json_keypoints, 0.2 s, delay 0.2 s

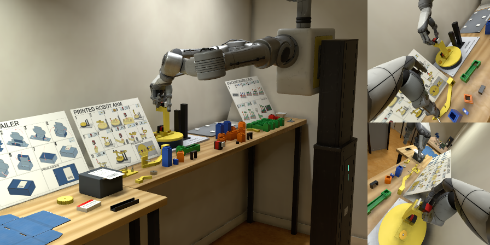R 704 187 230, -3 0 -100, 3 100 0, 27, tips 15 29 134, 26 72 135, 7 73 135, -11 45 63. L 534 384 252, 0 0 -100, -91 42 0, 74, tips 9 10 133, 16 -112 134, 7 -47 81, -11 -43 71. Base. Camera -759 2057 604, 57 -80 -20, -82 -58 0
{"right": {"points": [708.1, 186.3, 349.8, 703.5, 163.1, 229.9, 705.1, 210.1, 229.9], "thumb": [15.0, 29.0, 133.8], "index": [25.7, 71.7, 135.4], "middle": [7.4, 72.6, 135.4], "ring": [-10.6, 44.5, 63.0]}, "left": {"points": [534.1, 384.5, 372.0, 491.6, 404.0, 252.0, 576.6, 364.9, 252.0], "thumb": [8.8, 9.8, 132.7], "index": [16.4, -112.5, 134.1], "middle": [6.5, -47.4, 80.6], "ring": [-10.8, -43.1, 71.1]}, "base": [0.0, 0.0, 0.000]}

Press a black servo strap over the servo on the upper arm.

{"right": {"points": [706.8, 184.3, 366.8, 702.0, 160.8, 246.8, 704.0, 208.3, 246.9], "thumb": [15.0, 28.5, 133.8], "index": [25.7, 72.1, 135.5], "middle": [7.4, 72.9, 135.4], "ring": [-10.5, 43.8, 70.6]}, "left": {"points": [528.9, 377.1, 360.6, 494.9, 395.7, 240.6, 562.6, 358.1, 240.6], "thumb": [10.9, -1.5, 133.8], "index": [16.4, -100.2, 135.5], "middle": [6.5, -47.4, 80.5], "ring": [-10.8, -43.8, 70.7]}}
